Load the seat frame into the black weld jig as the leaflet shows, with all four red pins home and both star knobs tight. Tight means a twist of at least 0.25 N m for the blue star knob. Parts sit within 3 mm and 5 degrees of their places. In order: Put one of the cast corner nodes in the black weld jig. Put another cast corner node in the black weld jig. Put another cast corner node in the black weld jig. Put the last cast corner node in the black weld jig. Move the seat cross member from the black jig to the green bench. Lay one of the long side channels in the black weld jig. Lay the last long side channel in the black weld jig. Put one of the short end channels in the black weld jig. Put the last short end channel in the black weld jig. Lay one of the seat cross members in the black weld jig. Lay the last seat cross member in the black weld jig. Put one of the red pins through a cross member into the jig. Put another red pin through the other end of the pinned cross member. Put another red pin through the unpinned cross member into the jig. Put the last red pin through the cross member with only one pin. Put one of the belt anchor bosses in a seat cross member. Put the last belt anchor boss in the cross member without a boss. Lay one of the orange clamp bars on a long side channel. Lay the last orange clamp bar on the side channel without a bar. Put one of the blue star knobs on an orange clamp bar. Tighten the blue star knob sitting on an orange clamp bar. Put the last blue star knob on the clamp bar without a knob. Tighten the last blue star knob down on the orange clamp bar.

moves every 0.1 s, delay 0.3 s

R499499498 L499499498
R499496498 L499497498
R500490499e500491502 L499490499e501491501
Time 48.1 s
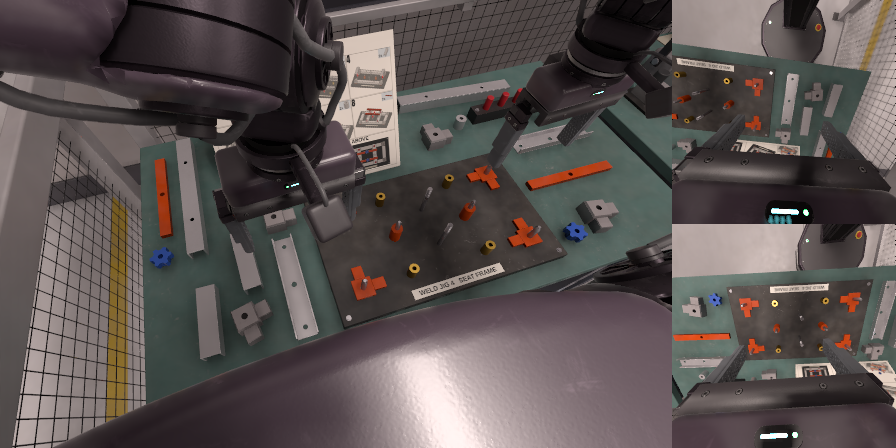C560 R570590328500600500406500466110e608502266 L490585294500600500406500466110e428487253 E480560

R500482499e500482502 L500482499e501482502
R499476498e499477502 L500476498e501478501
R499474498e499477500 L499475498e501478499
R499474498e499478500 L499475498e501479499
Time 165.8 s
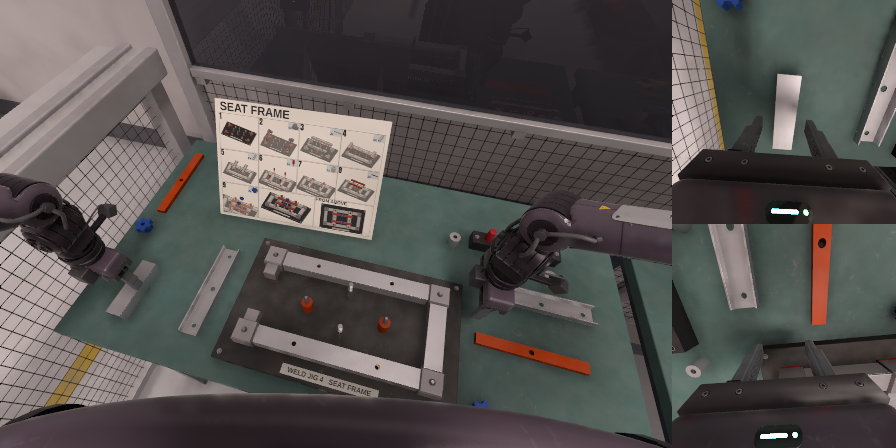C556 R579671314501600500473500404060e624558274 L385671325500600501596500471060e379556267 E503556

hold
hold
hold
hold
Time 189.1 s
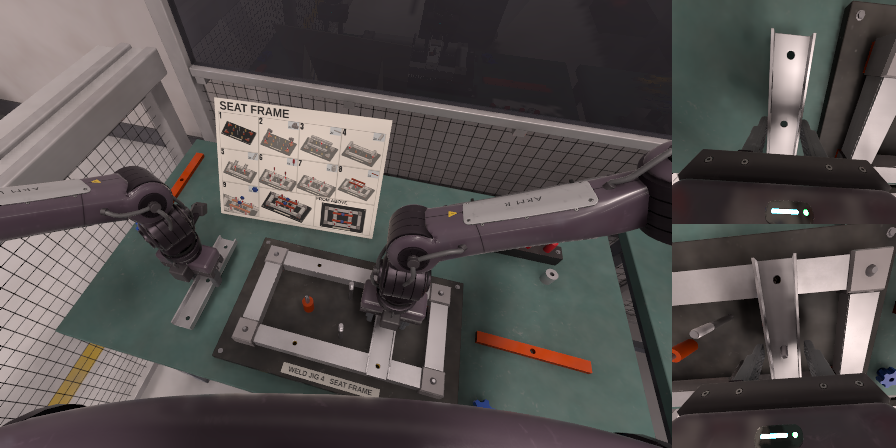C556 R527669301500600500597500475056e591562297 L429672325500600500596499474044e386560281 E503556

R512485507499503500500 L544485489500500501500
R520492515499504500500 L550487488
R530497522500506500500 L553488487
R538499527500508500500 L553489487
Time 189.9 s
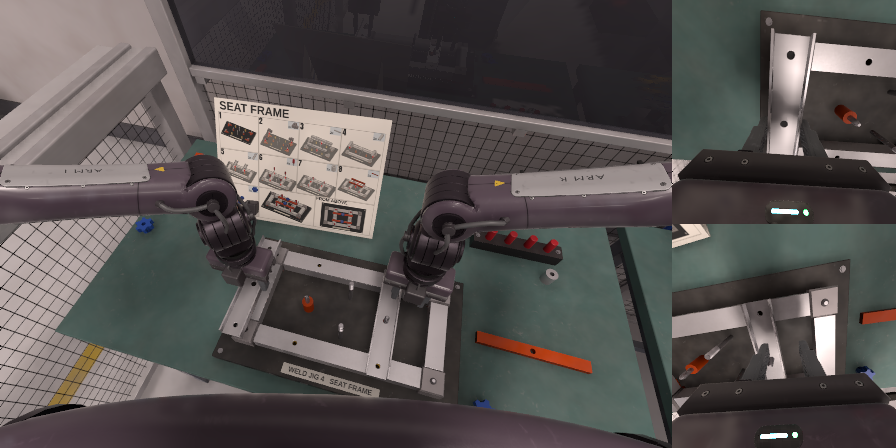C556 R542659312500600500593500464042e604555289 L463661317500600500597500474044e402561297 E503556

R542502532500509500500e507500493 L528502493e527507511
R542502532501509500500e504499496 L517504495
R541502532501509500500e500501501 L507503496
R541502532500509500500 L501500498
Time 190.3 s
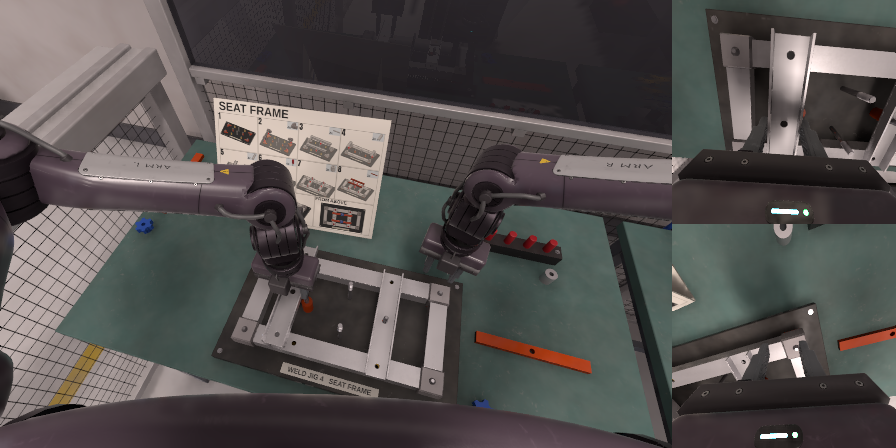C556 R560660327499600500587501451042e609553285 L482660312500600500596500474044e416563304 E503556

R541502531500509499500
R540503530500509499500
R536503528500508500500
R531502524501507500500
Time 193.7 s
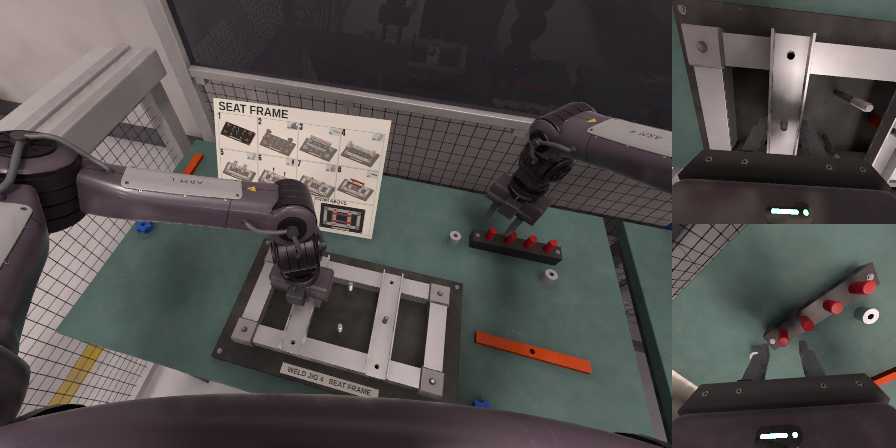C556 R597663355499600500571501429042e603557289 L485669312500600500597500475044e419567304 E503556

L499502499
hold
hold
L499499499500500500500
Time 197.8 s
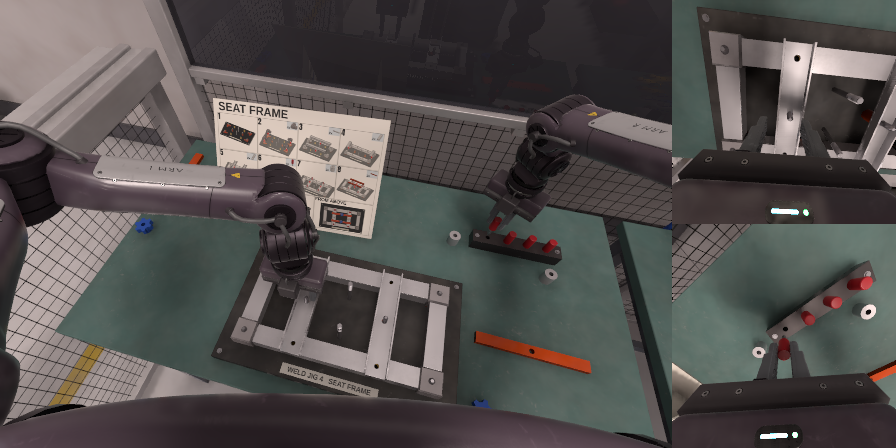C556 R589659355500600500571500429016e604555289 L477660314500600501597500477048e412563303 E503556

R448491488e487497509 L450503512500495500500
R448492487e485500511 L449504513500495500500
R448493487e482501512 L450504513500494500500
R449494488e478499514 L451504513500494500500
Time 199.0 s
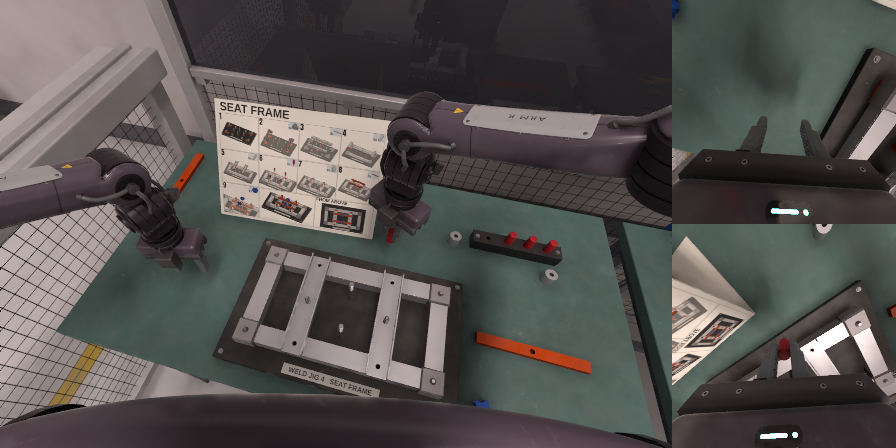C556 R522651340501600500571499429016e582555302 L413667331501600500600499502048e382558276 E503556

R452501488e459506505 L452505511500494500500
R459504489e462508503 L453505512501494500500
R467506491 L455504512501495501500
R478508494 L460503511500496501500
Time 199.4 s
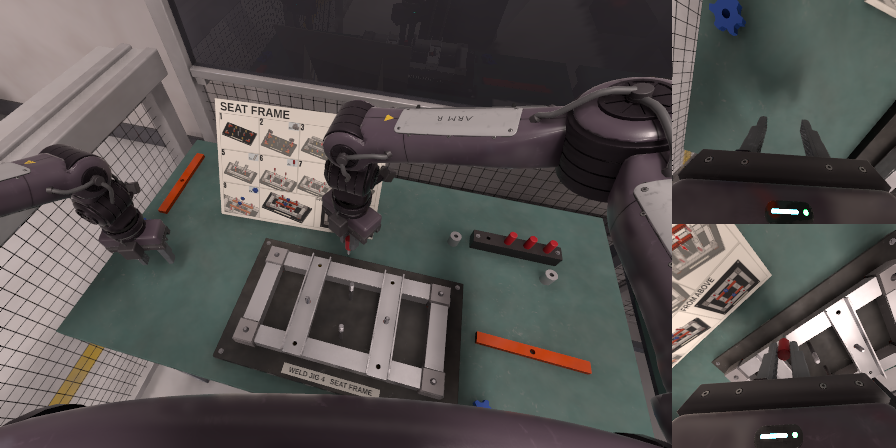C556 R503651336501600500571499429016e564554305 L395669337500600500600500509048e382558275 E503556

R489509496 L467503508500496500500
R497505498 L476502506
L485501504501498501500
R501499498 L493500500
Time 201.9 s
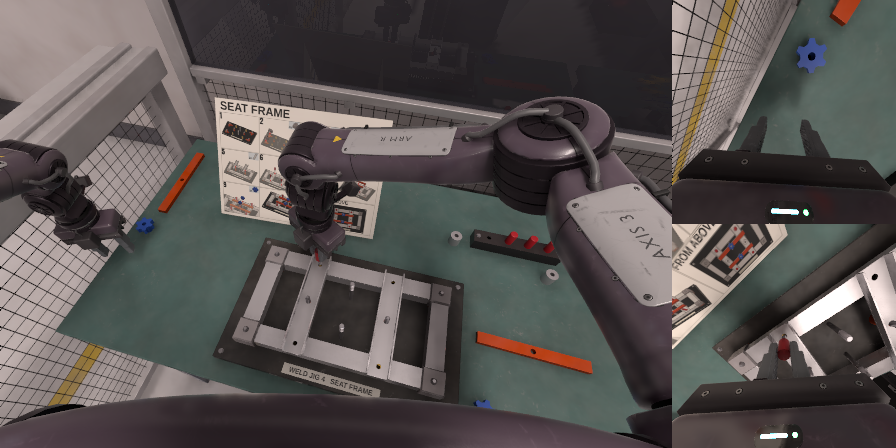C556 R492658334501600500571500429016e554559305 L372672343500600501598500518048e386561280 E503556

R501505499501500501500
R501505499
R501505499
R501504499
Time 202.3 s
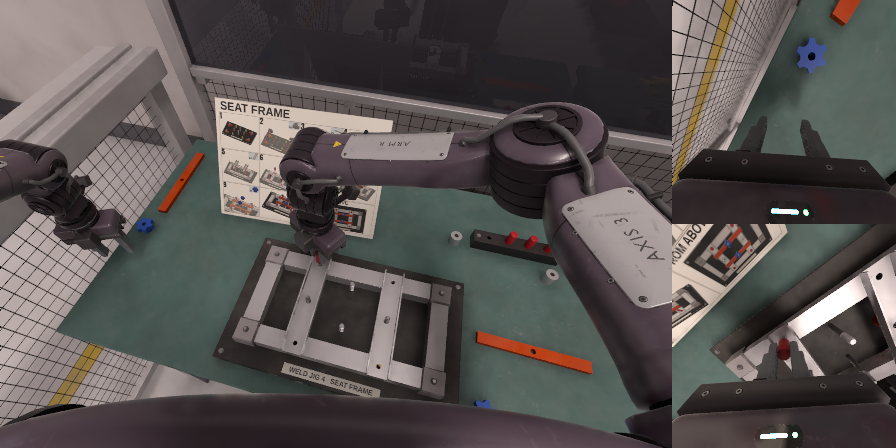C556 R492661334500600500571500429016e554560305 L372671343500600501598500518048e386561280 E503556

R501504499
R502505499
R502505499
R501505499
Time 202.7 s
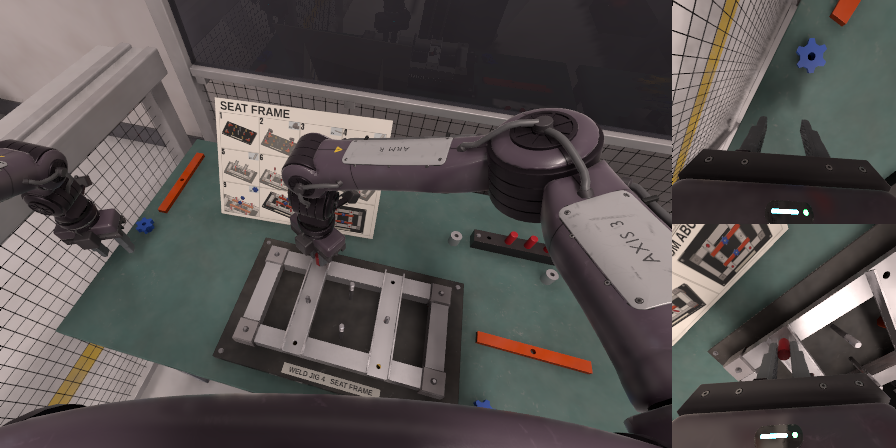C556 R492663334500600500571500429016e553562305 L372671343500600501598500518048e386561280 E503556

R501504499
R501502499
hold
hold
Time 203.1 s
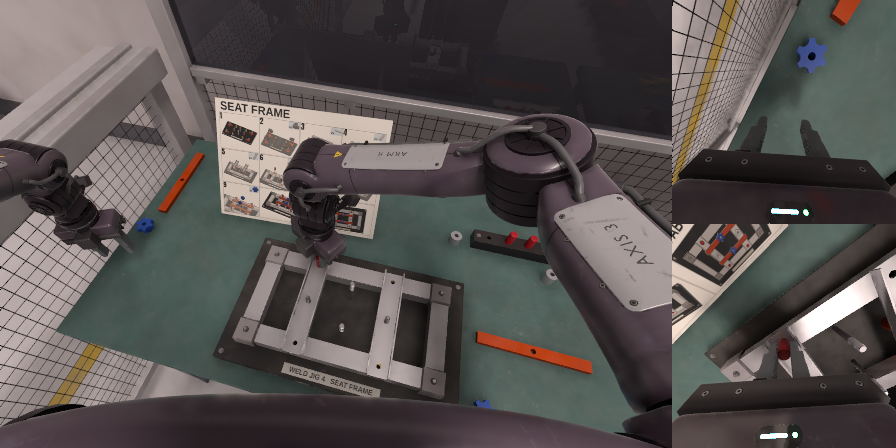C556 R492665334500600500571500429016e553563305 L372671343500600501598500518048e386561280 E503556

R501499499
hold
hold
hold
hold
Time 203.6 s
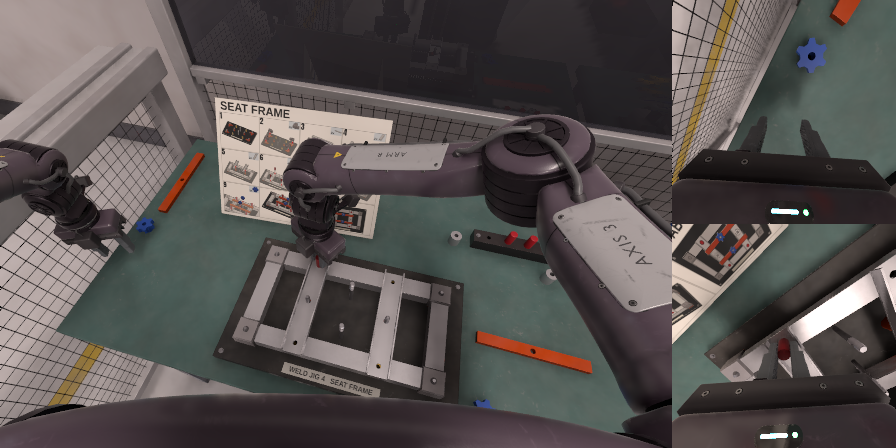C556 R492665334500600500571500429016e553563305 L372672343500600501598500518048e386561280 E503556

R501499499500500500513
hold
hold
hold
hold
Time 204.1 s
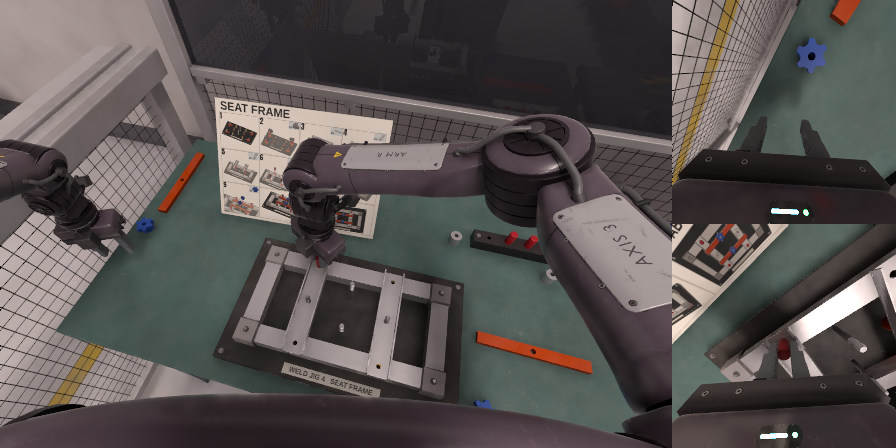C556 R492665334500600500571500429018e553563305 L372671343500600501598500518048e386561280 E503556

hold
R501495499
R501487499
R503481499500500500513
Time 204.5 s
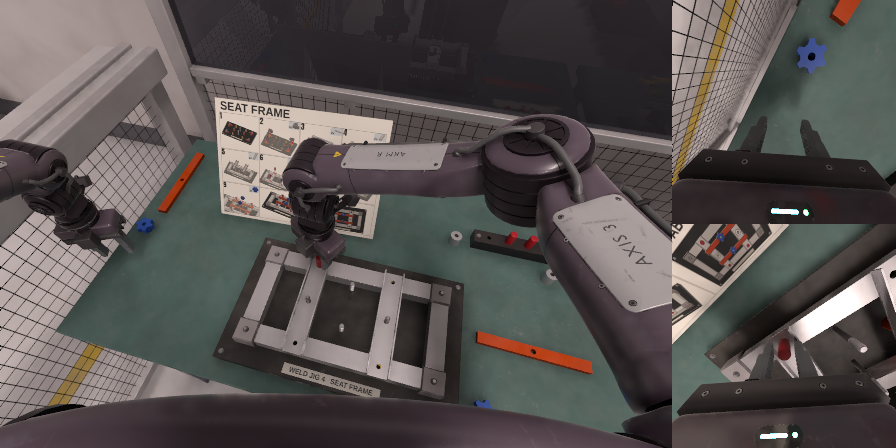C556 R492665334500600500571500429029e553563305 L372671343500600501598500518048e386561280 E503556

R506480498
R514483500500501500500
R526490502500503500500
R538496504500505500500
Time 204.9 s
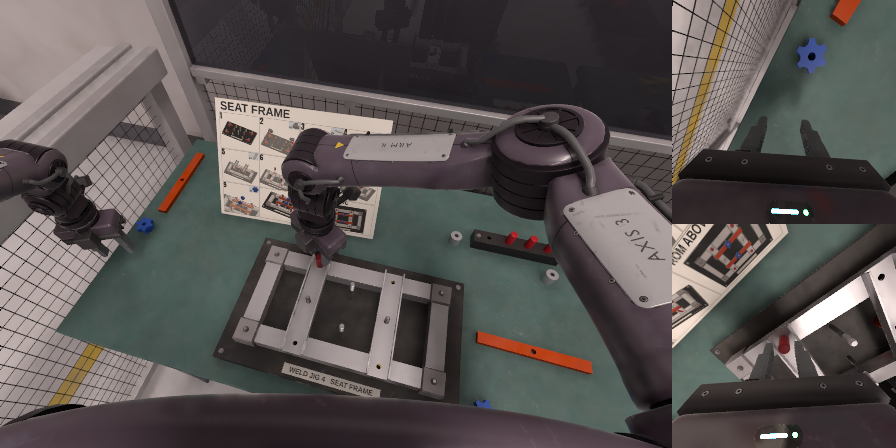C556 R494658334500600501571501429030e555559305 L373672343500600501598500518048e386561280 E503556

R547499505500505500500
R553500505500506500500
R554501505499506500500e536495493
R554501505499506500500
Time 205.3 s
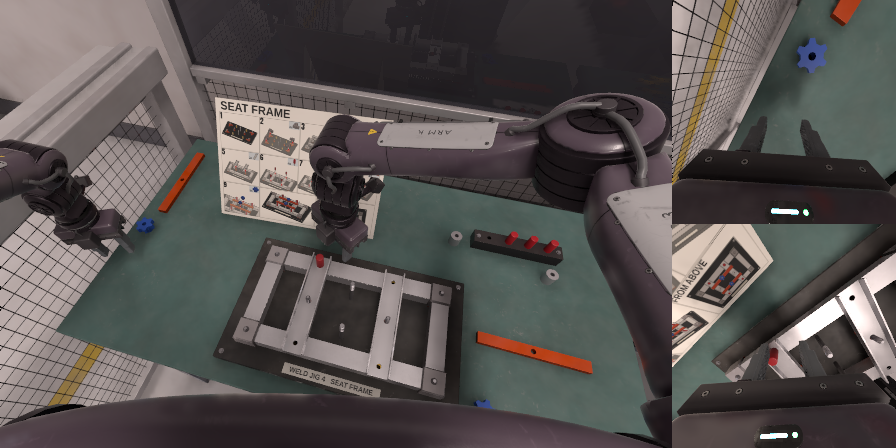C556 R508656336500600501566500425042e569557305 L373672343500600501598500518048e386561280 E503556

R554501506500506500500
R554502506500507500500
R555503505500507500500
R556503506500506500500
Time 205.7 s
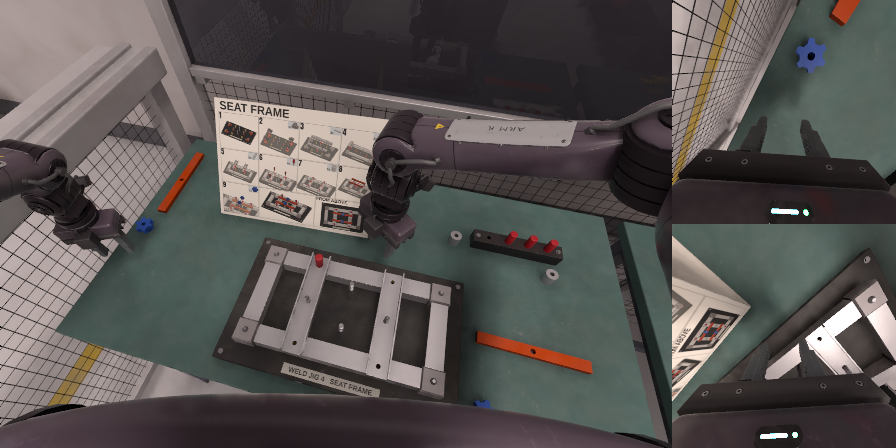C556 R531656339500600500559500419042e586555300 L372671343500600501598500518048e385561279 E503556

R555502506500506500500e524496485
R554502506500506500500e520497487
R554502506500506499500e517499487
R554503506500506499500e514499488
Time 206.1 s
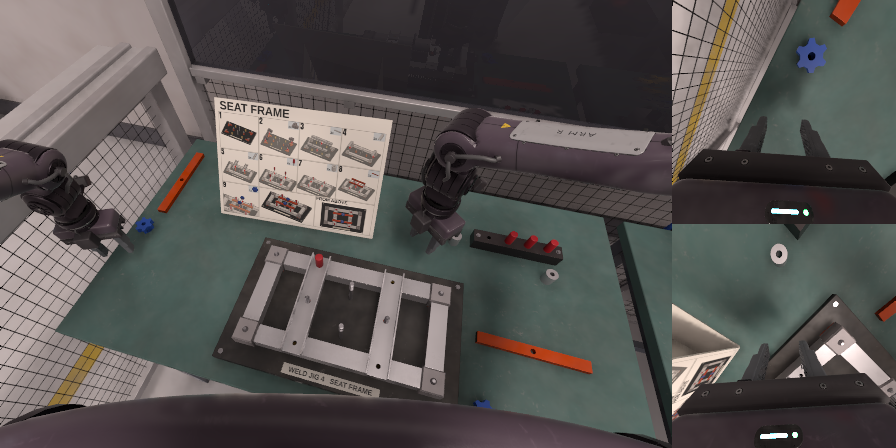C556 R555658342500600500551500414042e600554293 L372671343500600501598500518048e385561280 E503556

R554503506500507500500
R555503506500507500500
R555503506501506500500
R554503506501506500500
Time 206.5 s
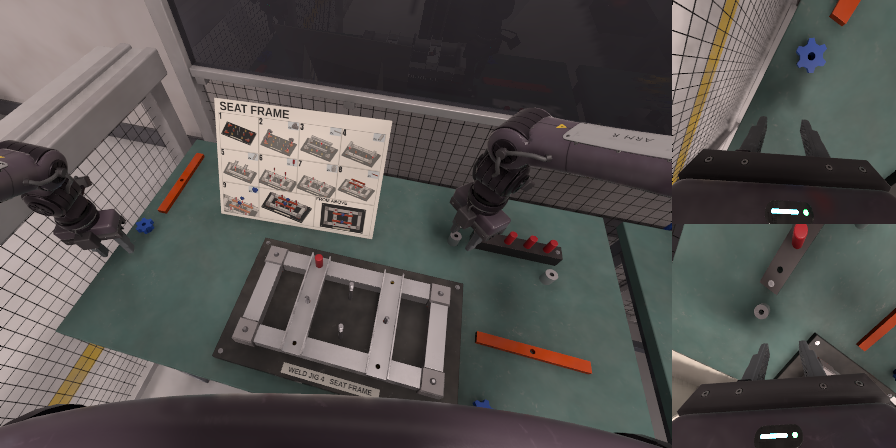C556 R578660345500600500542500409042e608554287 L372672343500600501598500518048e385561280 E503556

R554503505500506500500
R551503505500506500500
R545503504500506500500
R535502504500504499500
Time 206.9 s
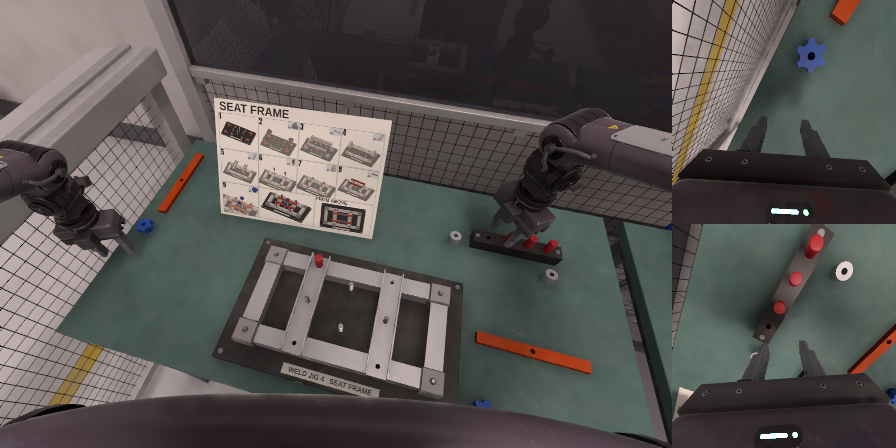C556 R602661348500600500533500406042e611555283 L372671343500600501598500518048e385561280 E503556

R525501502500503499500
R515500500
hold
R501499499
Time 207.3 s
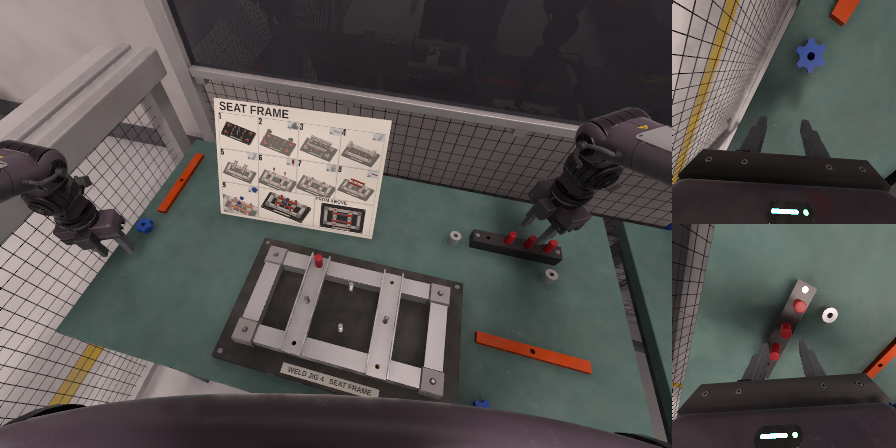C556 R619663350500600499526499404042e610558284 L372671343500600501598500518048e385561280 E503556

hold
hold
hold
hold
R499500498
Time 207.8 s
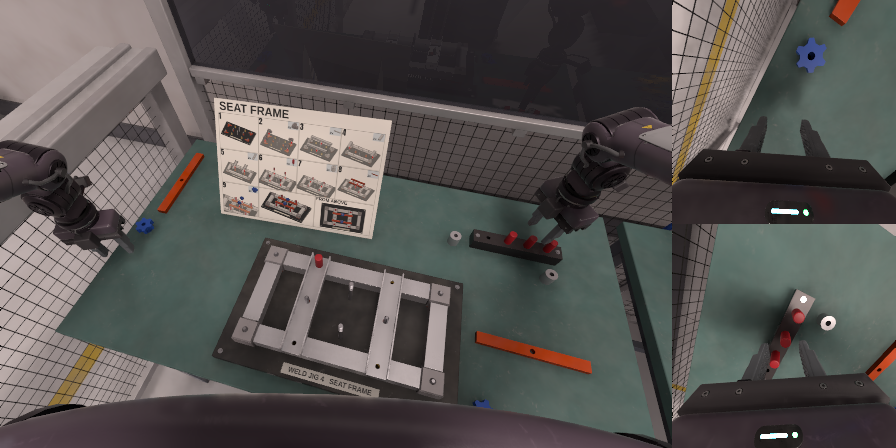C556 R620663351500600500526499404042e609558285 L372671343500600501598500518048e385561280 E503556

R498499497
R499499497
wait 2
R500504498
R501510498
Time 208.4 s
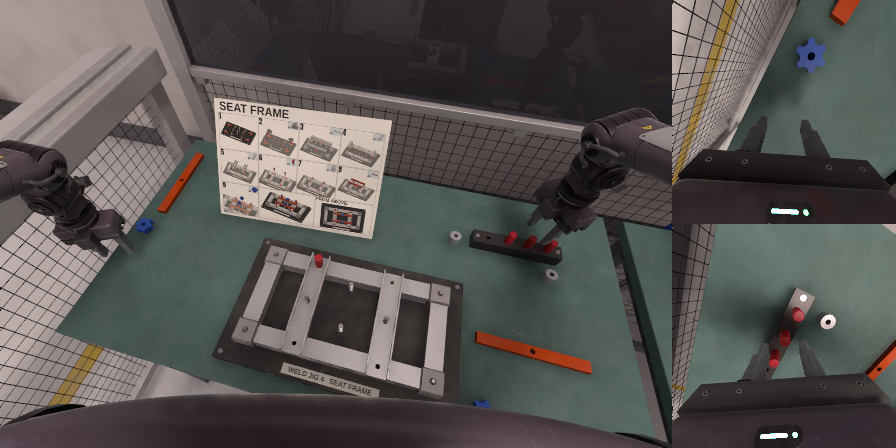C556 R619663350500600500526500404042e610558284 L372671343500600501598500518048e385561280 E503556

R501515498501501501500
R500518498
R500515498500500500500
R500510498
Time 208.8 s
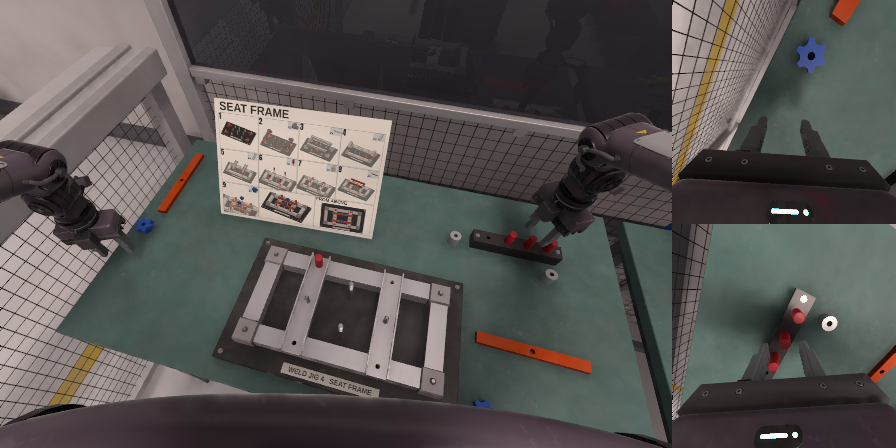C556 R620668350500600500526500403042e609561285 L372671343500600501598500518048e385561280 E503556

R500505498
R500501498
hold
R500499498501500500460
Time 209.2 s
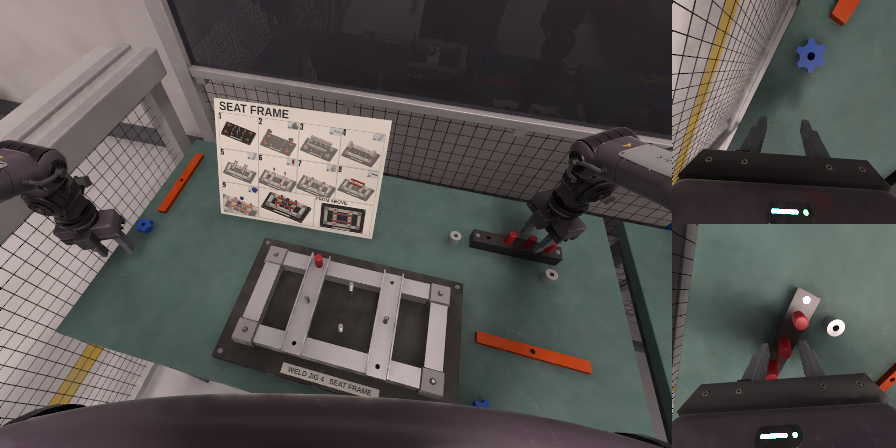C556 R620672350500600500526500403042e607564286 L372671343500600501598500518048e385561280 E503556

R500499498501500500460
R500499498500500500460
R500499499500500500465
hold
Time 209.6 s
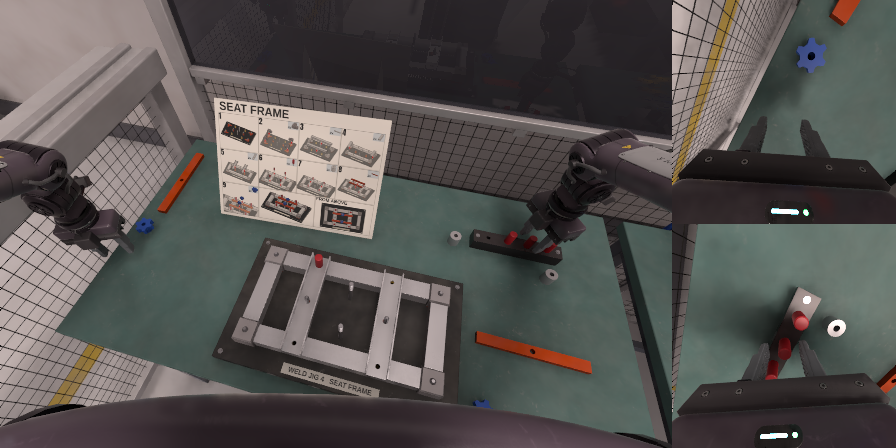C556 R619672350500600501526501403028e607564285 L372671343500600501598500518048e385561280 E503556

hold
R500498498
R500490498e499492503
R501480498e503486501
R501471498
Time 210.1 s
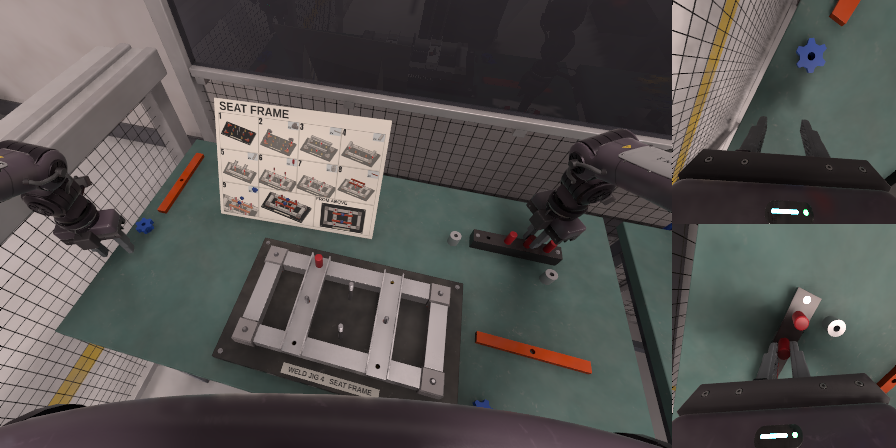C556 R619672350500600500526500403016e607564286 L372671343500600501598500518048e385561280 E503556

R499467498
R496471496
R493477495
R486481492
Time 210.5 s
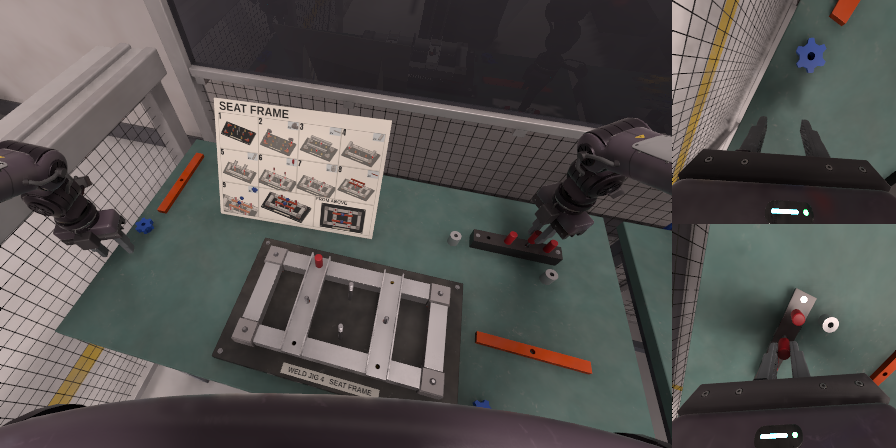C556 R619661350500600501526501403016e611556283 L372671343500600501598500518048e385561280 E503556

R478482489
R468483485
R461483482
R455485479
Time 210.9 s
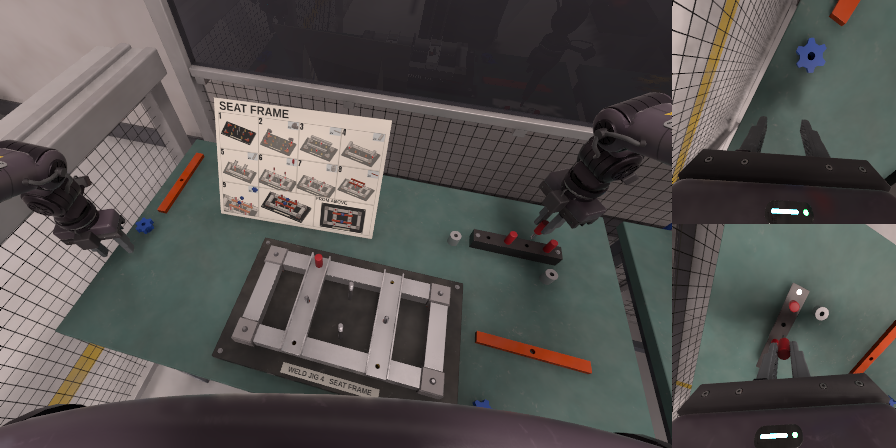C556 R615653348500600501526501403016e615551279 L372671343500600501598500518048e385561280 E503556

R452487478
R451489477e499495501
R450490478e495493506
R450491478e492497510
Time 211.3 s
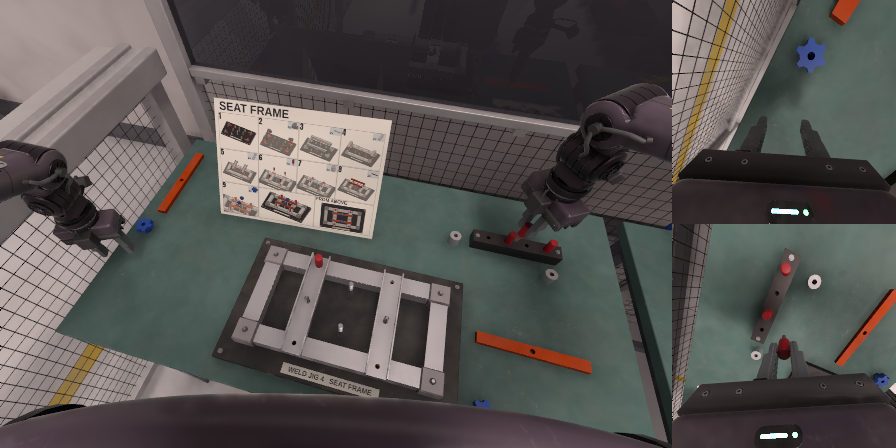C556 R597646341500600501526501403016e619548274 L372671343500600501598500518048e385561280 E503556

R450493477e491500512
R450494477e488500515
R450495477e485500518
R450496477e481499521
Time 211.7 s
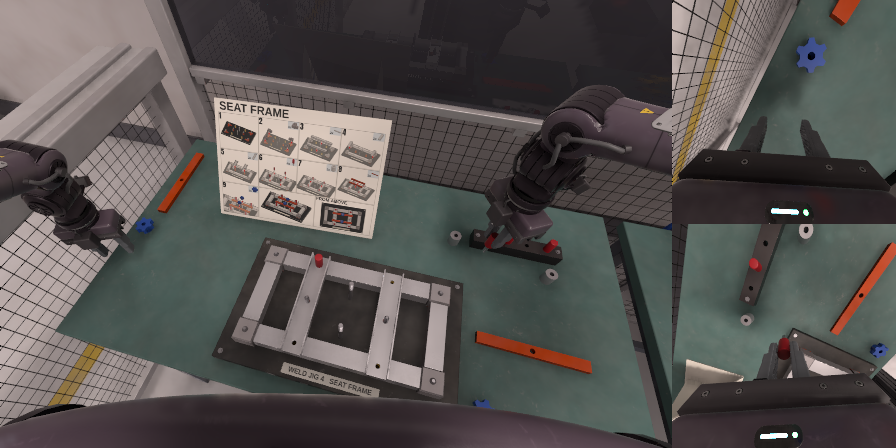C556 R575642331500600501526501403016e617546277 L372671343500600501598500518048e385561280 E503556

R450497477e476492524
R450497477e472493525
R451498477e469498525
R451499477e466500525
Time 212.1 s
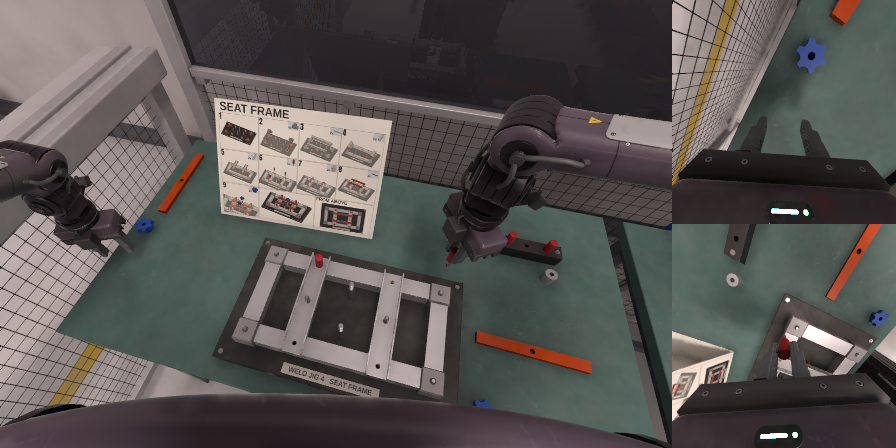C556 R552640322500600501526501403016e609545285 L372672343500600501598500518048e385561280 E503556

R450500477e460493525
R450501477e455495524
R451502477e454501521
R451504478
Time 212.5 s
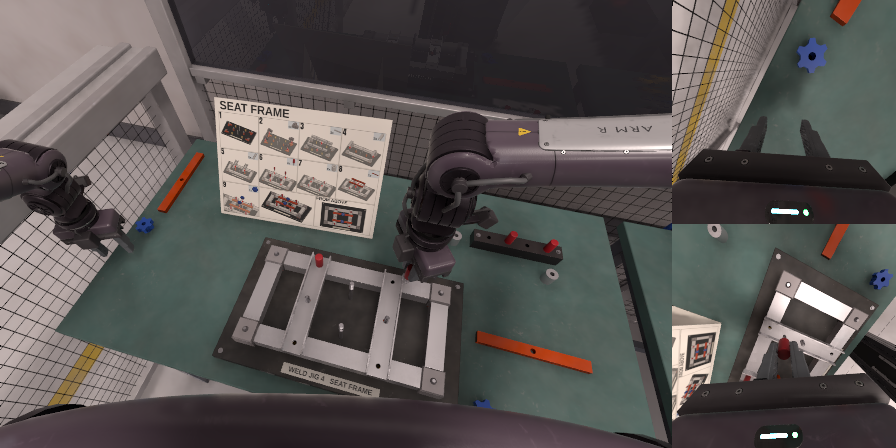C556 R527640311500600501526500403016e594543296 L372671343500600501598500518048e385561280 E503556

R451506478
R453508478
R454509479
R460511481
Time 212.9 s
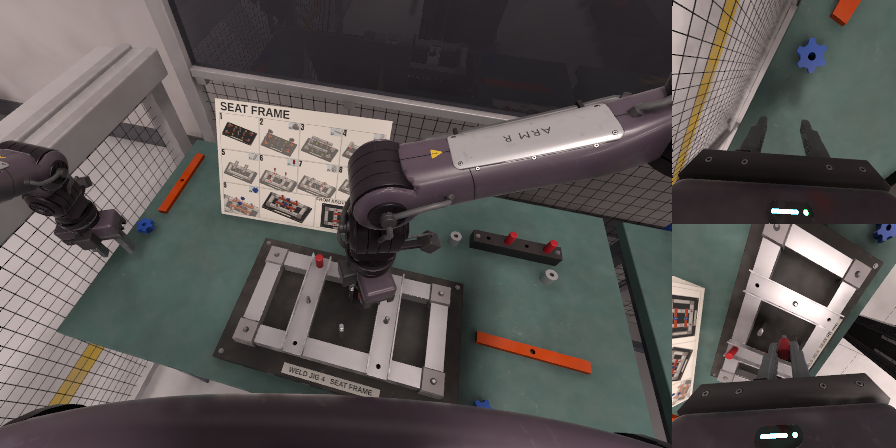C556 R508642302500600500526500403016e573546304 L372672343500600501598500518048e386562280 E503556

R466513483e461510500
R474515487
R480516490
R488516493
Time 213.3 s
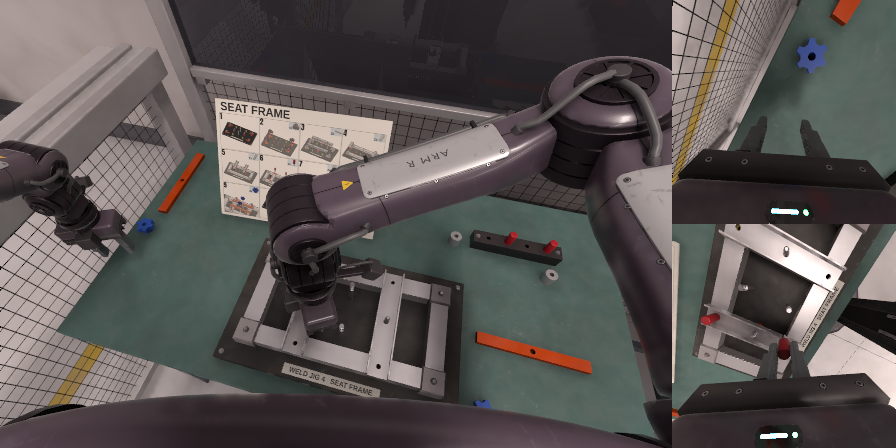C556 R487647293500600500526500403016e554551306 L373672343500600501598500518048e386561280 E503556

R494514496
R498508498
hold
hold
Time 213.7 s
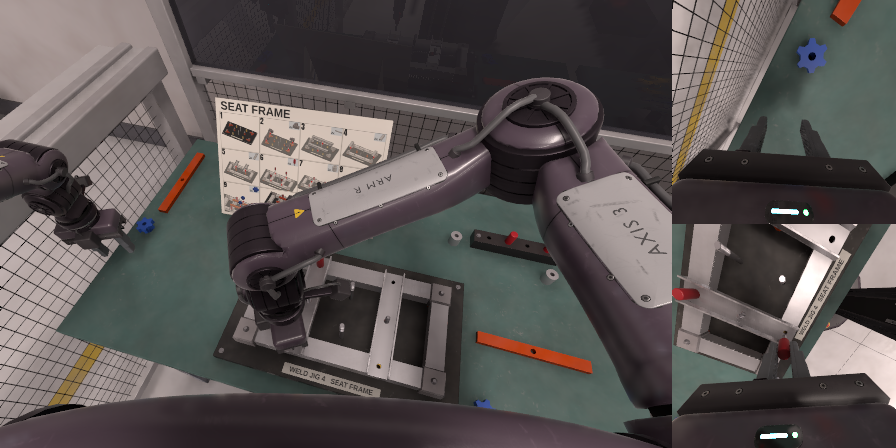C556 R481653291500600500526500403016e547555305 L373672343500600501598500518048e386561280 E503556

hold
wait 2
R502499500
R503499500
hold
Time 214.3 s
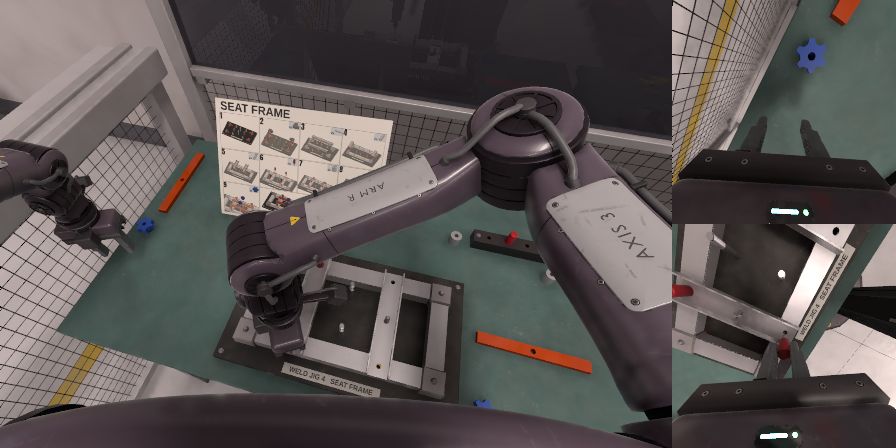C556 R480655291500600500526500403016e546556305 L373672343500600501598500518048e386561280 E503556

hold
hold
R501500498
R501501497
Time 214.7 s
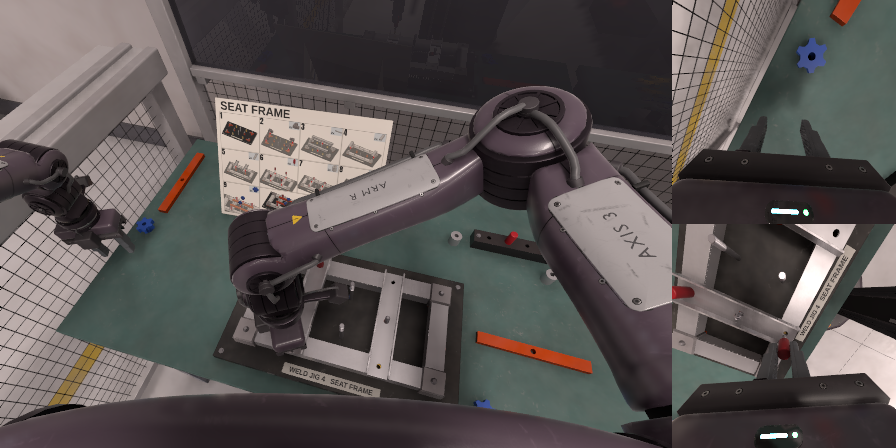C556 R481655291500600500526500403016e547556305 L373672343500600501598500518048e386561280 E503556

R501502496
R501504497
R501505499
R501505500
R501504499
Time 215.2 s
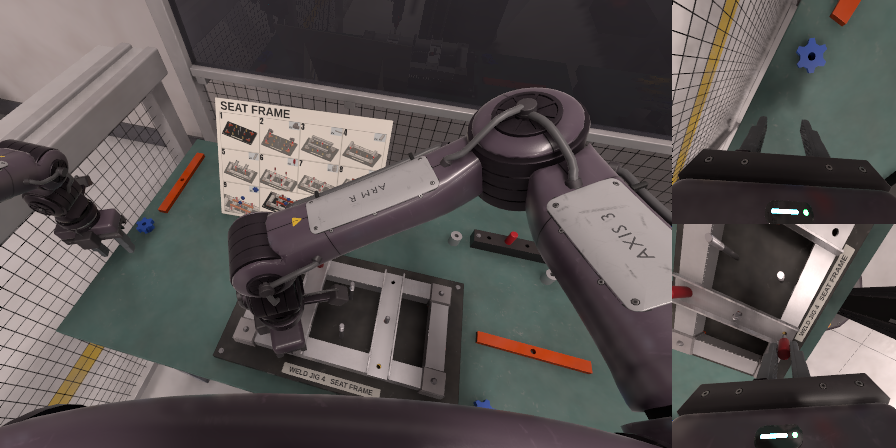C556 R481656290500600500526500403016e546557305 L373672343500600501598500518048e386561280 E503556

R501504498
R501505499
R501505499
R501504499
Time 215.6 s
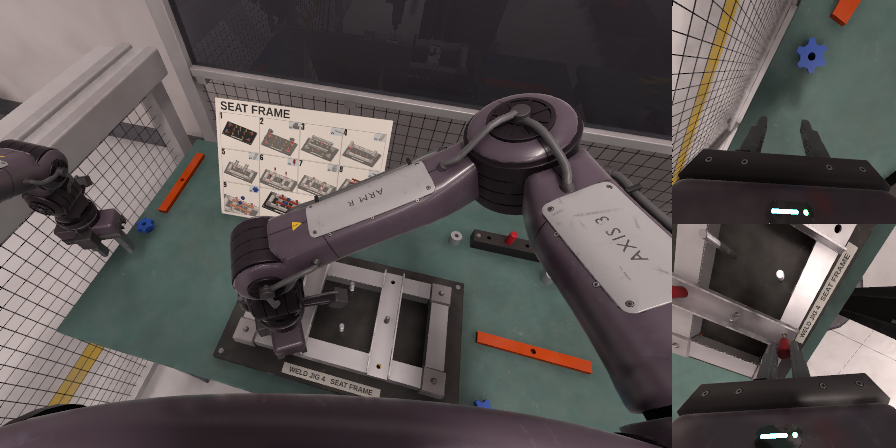C556 R481658290500600500526500403016e546558305 L373672343500600501598500518048e386561280 E503556

R501504499500500500500
R501505499
R501505498
R501505499
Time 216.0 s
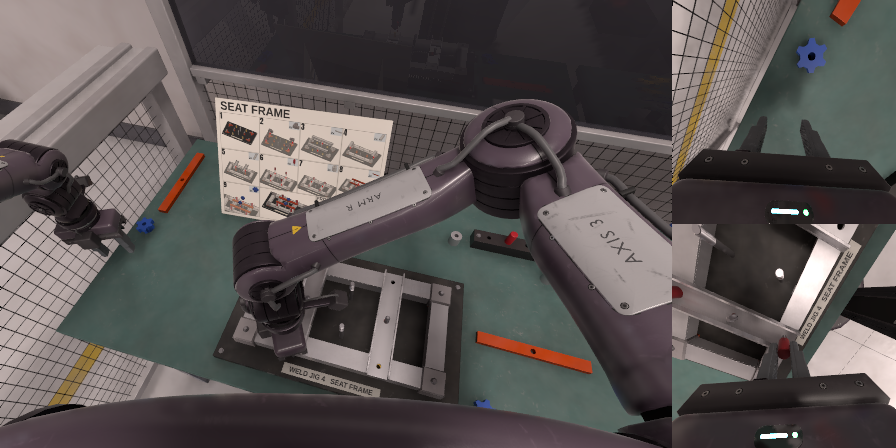C556 R481660290500600500526500403016e546559304 L373672343500600501598500518048e386561280 E503556

R501505499
R501504499
R501504499
R501505499
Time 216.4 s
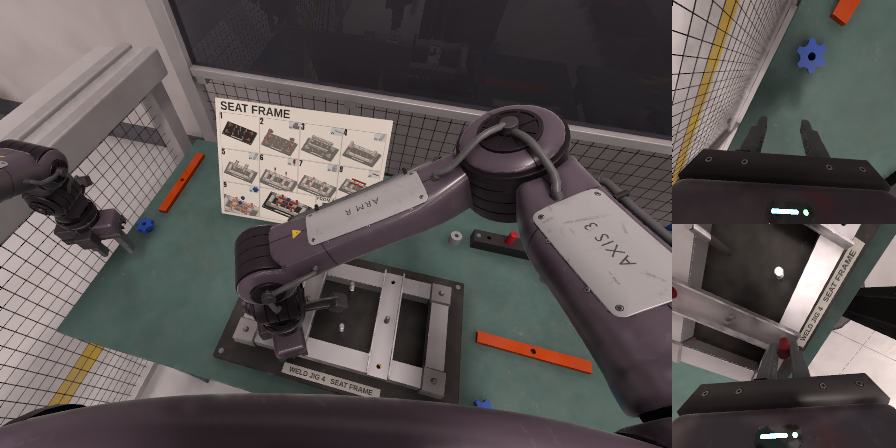C556 R481663290500600500526500403016e545561304 L373672343500600501598500518048e386561280 E503556

R501505499
R501503499
hold
hold
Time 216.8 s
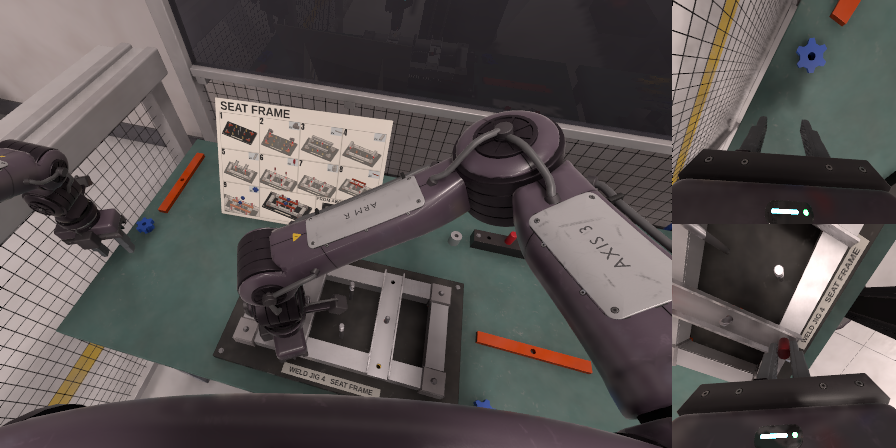C556 R481665290500600500526500403016e545562304 L373672343500600501598500518048e386561280 E503556

R501499499
hold
hold
hold
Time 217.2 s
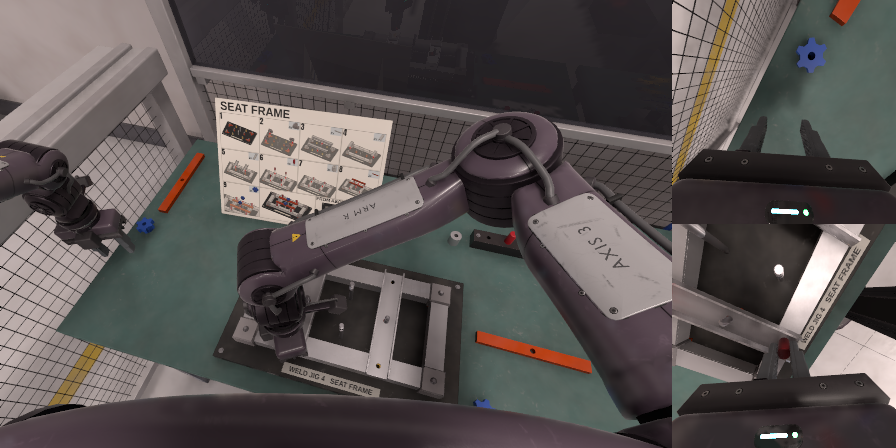C556 R481665290500600500526500403016e545562304 L372672343500600501598500518048e386561280 E503556

R501500499500500500513
hold
hold
hold
hold
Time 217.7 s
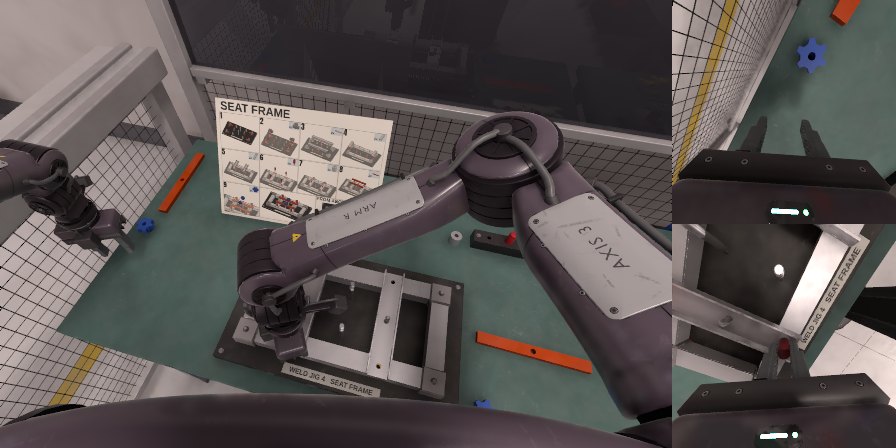C556 R481665290500600500526500403016e545562304 L373671343500600501598500518048e386561280 E503556

hold
R501496499
R501489498
R502483499500500500513
